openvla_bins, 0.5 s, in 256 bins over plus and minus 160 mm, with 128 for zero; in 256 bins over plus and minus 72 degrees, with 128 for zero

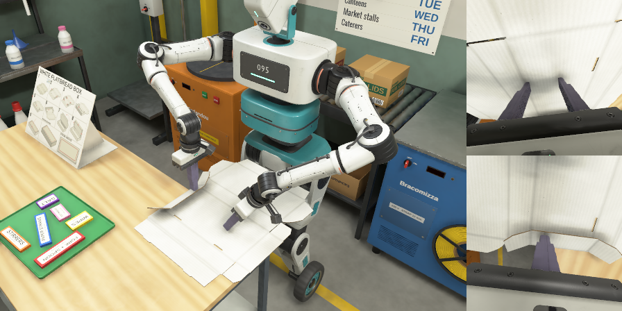R -140 108 1416, 0 80 60, -69 44 -58, 0. L 7 210 1307, -36 50 79, -67 45 -59, 66. Base. Camera 1784, -2 -80 -59

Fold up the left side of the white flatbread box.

128 129 128 128 128 128 0 128 128 128 128 128 128 132 128 128 128
